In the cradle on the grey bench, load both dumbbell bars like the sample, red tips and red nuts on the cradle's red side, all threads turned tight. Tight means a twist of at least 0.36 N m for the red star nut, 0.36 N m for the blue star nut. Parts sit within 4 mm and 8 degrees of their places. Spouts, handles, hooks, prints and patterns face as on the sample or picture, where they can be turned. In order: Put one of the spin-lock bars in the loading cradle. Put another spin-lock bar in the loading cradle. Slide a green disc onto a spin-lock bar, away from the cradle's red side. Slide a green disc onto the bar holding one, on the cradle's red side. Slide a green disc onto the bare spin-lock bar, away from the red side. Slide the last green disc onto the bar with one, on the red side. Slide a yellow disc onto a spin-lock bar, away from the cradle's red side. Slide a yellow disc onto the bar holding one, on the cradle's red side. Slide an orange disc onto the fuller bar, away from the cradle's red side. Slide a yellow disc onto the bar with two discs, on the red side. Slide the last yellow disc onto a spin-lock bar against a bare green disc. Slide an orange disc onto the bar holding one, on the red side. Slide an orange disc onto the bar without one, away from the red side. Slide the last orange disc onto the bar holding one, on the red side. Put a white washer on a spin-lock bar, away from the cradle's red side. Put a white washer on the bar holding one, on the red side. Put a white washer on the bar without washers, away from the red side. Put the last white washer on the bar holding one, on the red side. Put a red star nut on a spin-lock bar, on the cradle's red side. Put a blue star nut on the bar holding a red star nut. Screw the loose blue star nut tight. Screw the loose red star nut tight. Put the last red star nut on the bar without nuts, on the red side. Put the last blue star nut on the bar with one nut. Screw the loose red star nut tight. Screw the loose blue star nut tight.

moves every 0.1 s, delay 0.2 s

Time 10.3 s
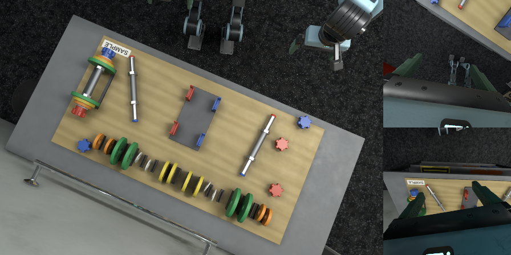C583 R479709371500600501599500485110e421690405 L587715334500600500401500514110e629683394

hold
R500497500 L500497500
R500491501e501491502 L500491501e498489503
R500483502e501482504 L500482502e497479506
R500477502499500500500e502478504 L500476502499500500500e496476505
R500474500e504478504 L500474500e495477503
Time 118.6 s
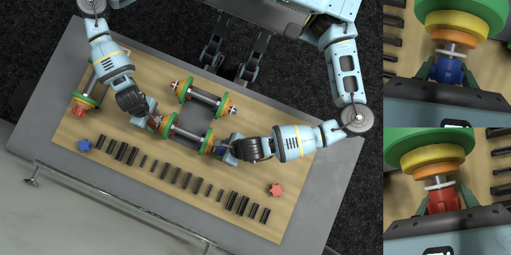C583 R461778289527593477461489409059e419713373 L523776263463593501539514591059e617714283

R504492508 L496492494
R503522503 L494520490e491508498
R500540497e502515493 L496538493e493515498
R497531492 L500530500
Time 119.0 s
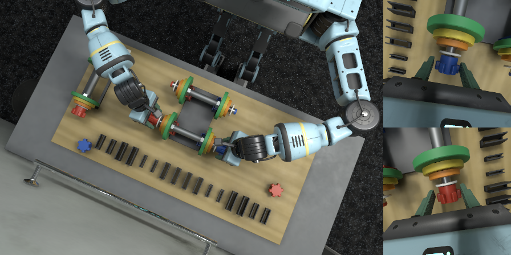C583 R463773291527593475460487409058e418711375 L522772262464593502540514591058e616712283

R496507490 L503508508
R499478496 L504481511
R502458501 L503462508
R503468506 L500470502
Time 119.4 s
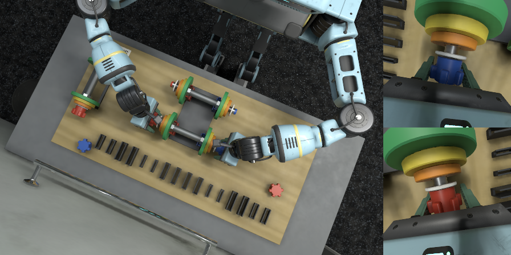C583 R462778289527593476461488409059e419713372 L523776263463593501539514591059e617714283

R504491508 L497492494
R502521503 L495520490e491508498
R500540496e502515493 L496538493e493515498
R498531492 L499530500
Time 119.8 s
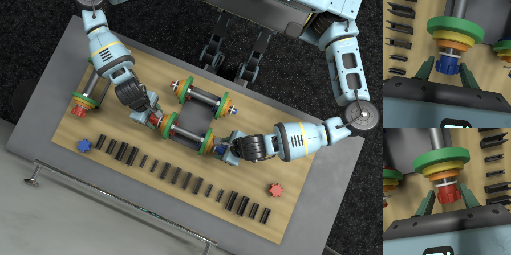C583 R463773291527593475460487409058e418711374 L522772262464593502540513591059e615712283

R497506491 L503508508
R498477496 L504480511
R501460502 L503461508
R503468506 L500470502
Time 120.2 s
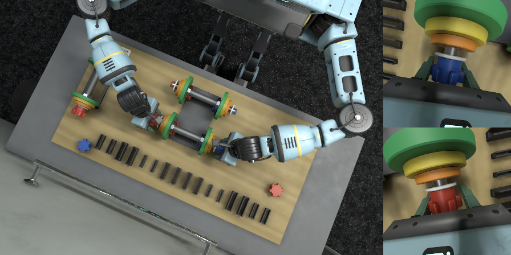C583 R463778289527593476461488409058e419713372 L522776263463593501539514591059e616714283

R503492508 L497492494
R502522503 L495520490e491508498
R499539496e502515493 L496538493e493515498
R498530492 L499530500
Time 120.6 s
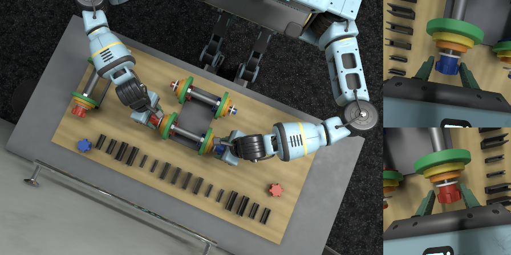C583 R464773290527593475460487409058e418711374 L521772262464593502540513591059e615712283

R497506490 L503508508
R499477496 L504480511
R502460502 L502461507
R501467503 L500470502500500500500
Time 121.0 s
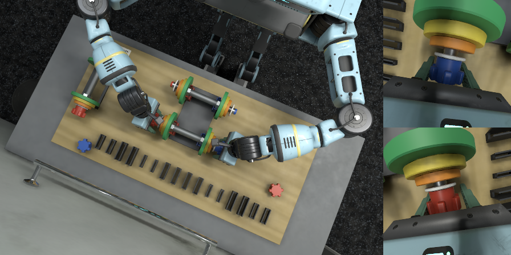C583 R463778288527593477461489409059e420713372 L522776263463593501539514591059e616714283

R501488503 L496491494e494494500
R501499502 L495520490e493506499
L496538493e494517498
L499530500
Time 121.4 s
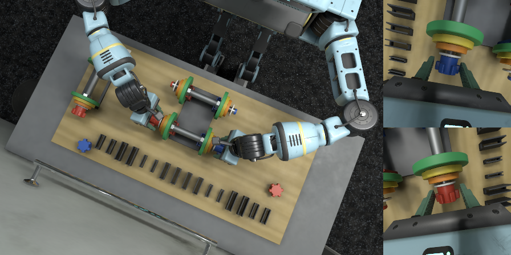C583 R464770290527593475461487409058e419709373 L521772263464593502539514591058e614712283

L502509507
L503479510
L503462509
R500499501 L501470504
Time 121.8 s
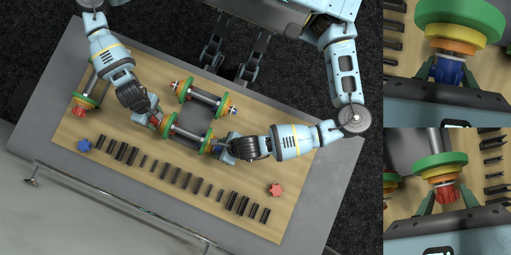C583 R464770290527593476460488409058e419709373 L521776264463593501539514591058e615714283

L500488500
L499498497
hold
hold
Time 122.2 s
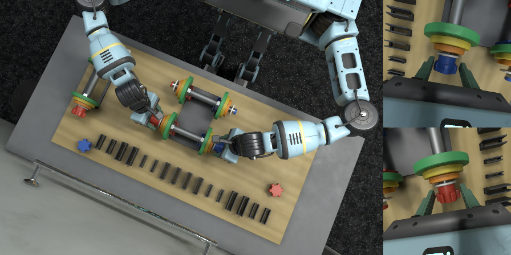C583 R464770290527593475461488409058e419709373 L521768264463593501539514591058e616711283

hold
R501500503 L499499498
R502504505 L498502495500499499500e495496500
R500521501 L497518494
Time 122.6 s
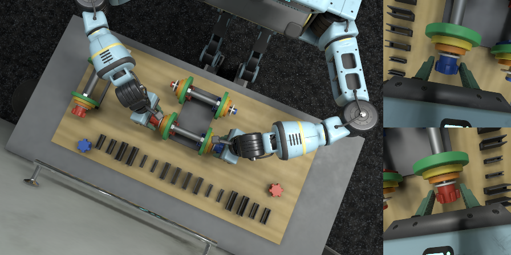C583 R464770290527593475461488409058e419709374 L521768264463593501539514591058e615711283

R499537497 L497531496
R497530492 L500526501
R496508491 L503508508
R499479496e502487499 L505484510
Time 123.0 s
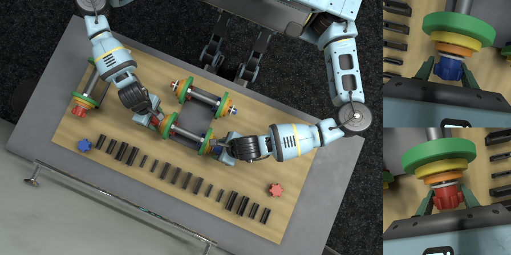C583 R464780289527593476460488409058e419714372 L520777263464593501539513591058e613714282

R501462501 L503469507
R503470506 L501476502
R504492507 L498493495e495495500
R502521503 L495516491e493505499
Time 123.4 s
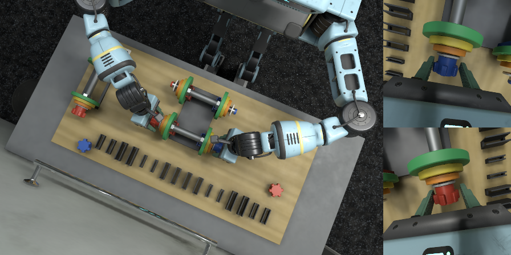C583 R464770290527593475461487409058e419709373 L521769265464593501539514591058e615711283

R499538497 L496531493e494515498
R497529493 L500525502e500511499
R496506490 L503507508
R499478495 L504483510
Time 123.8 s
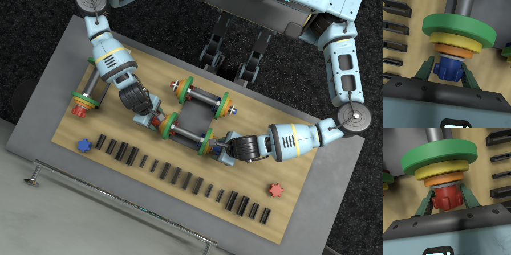C583 R464780289527593476460488409058e420714372 L520778263464593501539513591058e613714282

R502462502 L503468508
R503468505 L501475502
R503492508 L499492495
R502511504 L496509492
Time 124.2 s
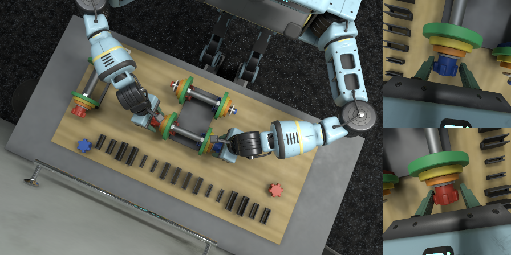C583 R465770289527593475461487409058e419709373 L520768265464593501539514591058e615710283

R500523500 L496521494e495507499
R500527498 L498526496
R499525497 L499523497
R499510497 L501508501
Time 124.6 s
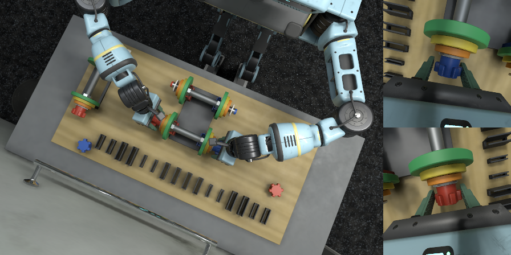C583 R465776290527593475460487409058e419712373 L519775263464593501539513591058e613713282

R499492498 L501490505
R500486500 L502487504
R500493500 L502495502
hold
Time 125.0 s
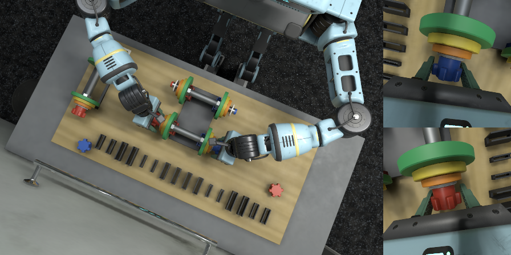C583 R464776289527593475460487409058e419713372 L520775264464593501539514591058e613713282

L500499500
hold
R500500500500500500460 L500500500500500500460
R500500500500500500460 L500500500500500500460
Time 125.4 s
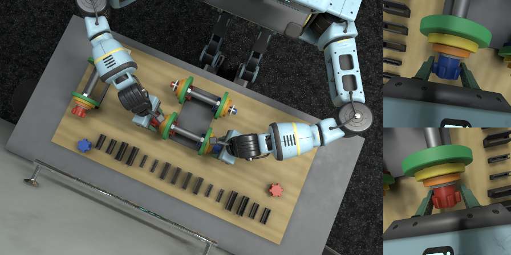C583 R464776289527593475460487409058e420713372 L520775264464593501539514591058e614713283

R500500500500500500460 L500500501500500500460
R500500500500500500490 L500500501500500500490
R500500500503500499490e502496498 L500500500497500501490
R501500502507500497490 L499500499493500503490
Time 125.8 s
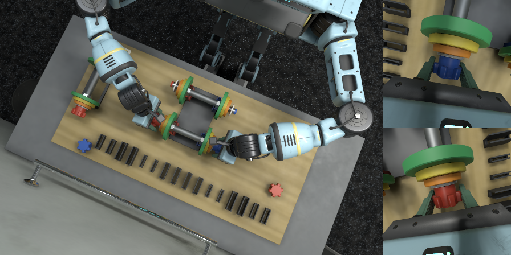C583 R464776289527593476461488409053e419713372 L520775264464593501538514591054e614713282

R501500502510500495500 L499500498490501505500
R502500503512500494500 L498499498488501506500
R501500502510500495500 L498499499490501505500
R501500502
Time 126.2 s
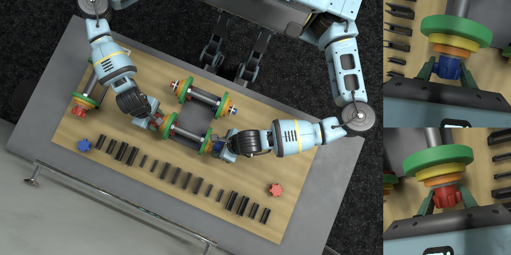C583 R465776289531594485460498408053e421712369 L520775263460591491537526589054e616712283

hold
R500500501505500498500
hold
hold
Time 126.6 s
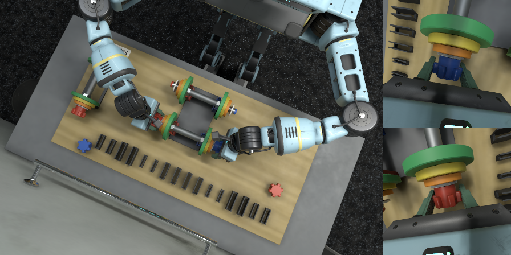C583 R465776290532594487460501408053e422713368 L519775263459591489537528588053e617712283

R500500501504500498510 L500497501497500502511
hold
R501500501
hold
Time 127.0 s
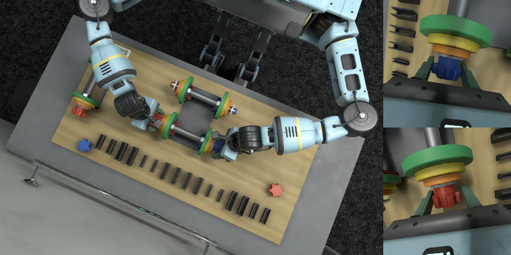C583 R465776290533594488460503408063e422713368 L519774263458590487537530588064e617712283

R500499501 L501497500
R498496501501500500500 L505489501e505491501
R496490501 L511479502
R495484502 L518469503501499499500
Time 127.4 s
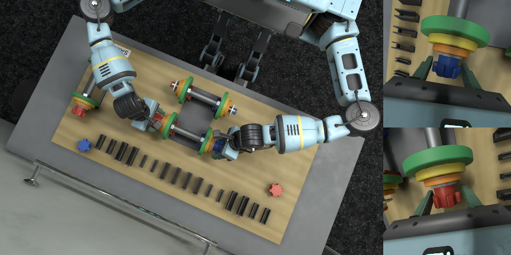C583 R465775290534594490460505408063e422713367 L520772263458590486537531588064e619710283

R493478503e498487505 L526473494504493498500
R492477503 L535491479509485495500
R491476504 L541503468512479492510
R490475506 L543508465512476491500e507499502
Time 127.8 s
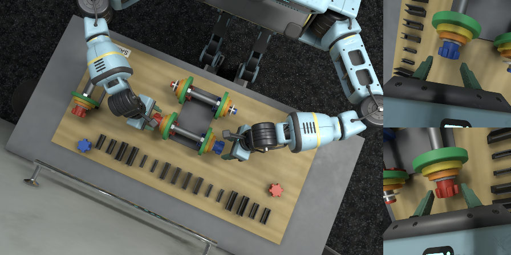C583 R462766291534594490460505408063e421709370 L532763260462592488527524593064e627706286

R489473508 L543508465511475491500e505497502
R489472510 L542507466509476491500
R489472511 L542508466508476491500
R488472511 L543509465508475490500
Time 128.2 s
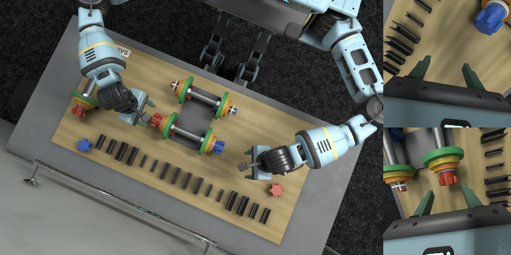C583 R457755294534594490460505408063e420704374 L551766245478597493493505600074e629706286

R489475510 L542508466507475490500e490500497
R490479509 L540507467505476490500
R492484507 L533507473503480491500
R495490505 L522510483502488494500
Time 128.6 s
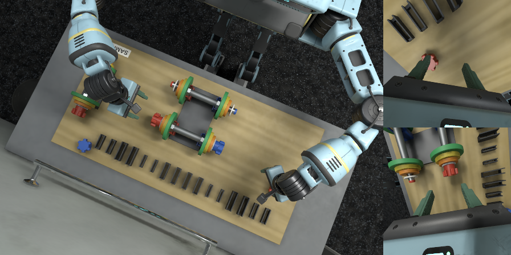C583 R452744299534594490461505408063e418700379 L570769230494600499456498590074e626707285

R497495503 L510508492500494497500
L503504497
hold
hold
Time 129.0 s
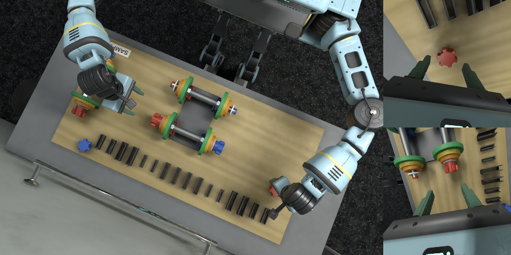C583 R450741300534594490461505408063e418700380 L576772225500600500445500584074e624709285

L499504500500501499500
L499508500501501499500
L500512500
L500514500
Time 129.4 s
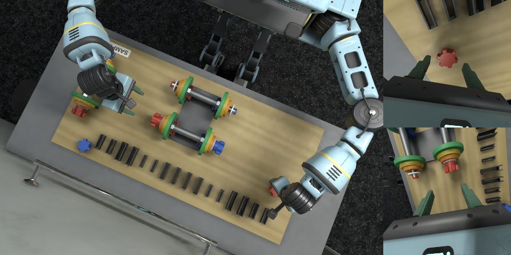C583 R450741300534594491461505408063e418700380 L575774225501600501446500584074e623710284

L500514500
L500514500
L500512500
L500509500e499501500
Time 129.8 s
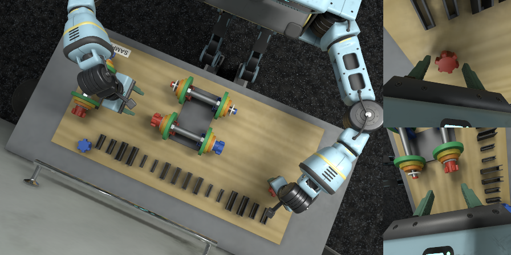C583 R450741300534594491461505408063e418700380 L576780225501600501446499584074e623713284

hold
L500501500
hold
L500500500500500500460
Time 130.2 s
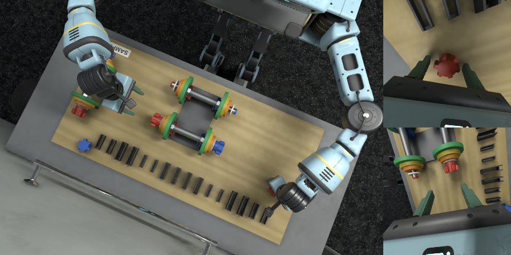C583 R450741300534594491461505408063e418700380 L575783225501600501446499584074e622714284

L500500500500500500460
L500500500500500500460
L500500500500500500460
L500500500500500500490
L500500500500500500490
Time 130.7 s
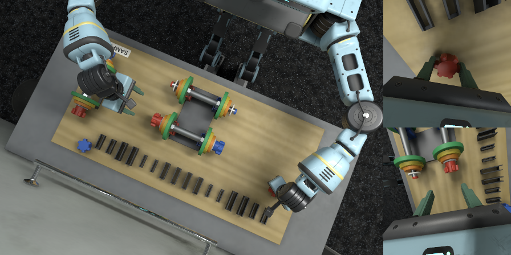C583 R450741300534594491461505408063e418700380 L575783225501600501446499584053e622714284

L500500500500500500490
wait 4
R502497499501504499500 L500491500
R505494499502510498515 L498482502500500501500
R510493499504518495500e501493502 L488476509499497504500
R514493499507527492500 L477474518498494508500
R517493499509532491500 L467476526498492511500e514487505
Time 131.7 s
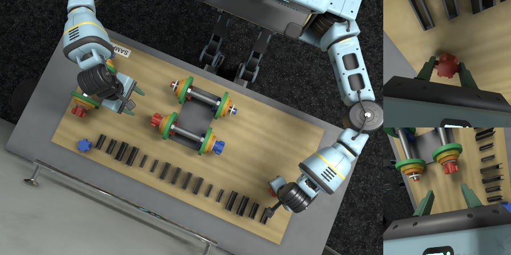C583 R452739300535593489451508413074e418698380 L575778226499600501446499584053e624711284

R519493498510534490500 L462479531498490513500e514489505
R520492497511535488500 L460480532499490514500e512490505
R519492498511535488500 L459479533500490515500
R519491498512535487500 L458478533500490515500
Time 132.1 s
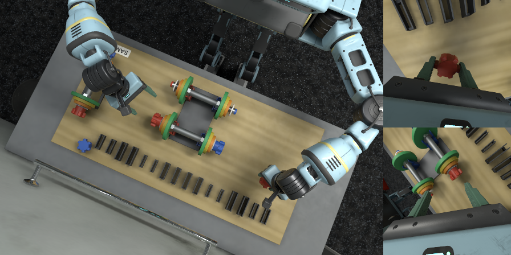C583 R460736299541590484419528449078e418695382 L560768238483598496436492576053e630706287

R519491498513535486500 L459479533500490514500
R519492498514534486500e503490503 L459479533501490515500e501493501
R520492498514533485500e503489503 L459479532501491515500e499492501
R520491497515533485500e503490503 L460479532501491515500e495493500
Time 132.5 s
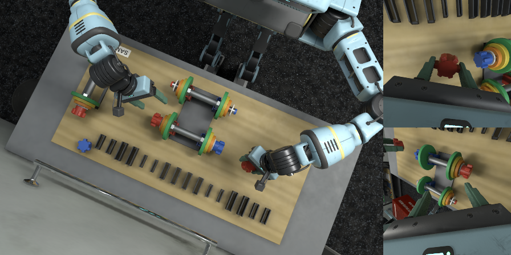C583 R468732298548585477413550503078e419692383 L541759252463592491428477565053e632703288

R519491498516533484500e503490503 L459478533502491515500e493492500
R519492498516532483500e503490503 L459479533503492516500e490492500
R518491498516531483500e502494502 L460478533503492516500
R519491498517530483500e501498500 L461478533504492515500
